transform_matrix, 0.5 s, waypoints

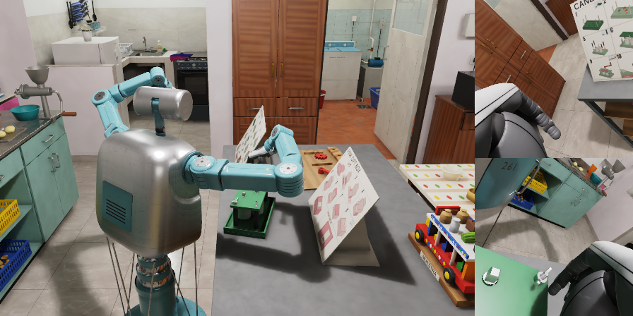R 383 -254 143, -1 0 -100, -1 100 0, 34, tips 17 8 125, 15 72 125, 6 43 74. L 498 326 283, 0 1 -100, -100 1 0, 15, tips 15 -25 124, 15 -68 125, 6 -44 74. Base. Camera -773 -1082 854, 71 57 -41, 63 -78 -1
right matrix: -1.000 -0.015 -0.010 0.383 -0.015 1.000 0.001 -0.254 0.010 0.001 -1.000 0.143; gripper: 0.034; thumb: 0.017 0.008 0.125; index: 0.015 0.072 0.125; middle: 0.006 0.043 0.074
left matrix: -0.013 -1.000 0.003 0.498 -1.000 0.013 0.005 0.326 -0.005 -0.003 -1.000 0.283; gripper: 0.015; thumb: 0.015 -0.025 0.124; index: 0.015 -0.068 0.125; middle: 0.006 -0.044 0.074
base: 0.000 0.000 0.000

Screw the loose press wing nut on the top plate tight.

right matrix: -0.534 -0.845 -0.001 0.391 -0.845 0.534 0.001 -0.275 0.000 0.002 -1.000 0.161; gripper: 0.012; thumb: 0.015 0.027 0.123; index: 0.016 0.062 0.124; middle: 0.006 0.044 0.069
left matrix: -0.013 -1.000 0.003 0.498 -1.000 0.013 0.004 0.327 -0.004 -0.003 -1.000 0.283; thumb: 0.014 -0.025 0.124; middle: 0.006 -0.044 0.075
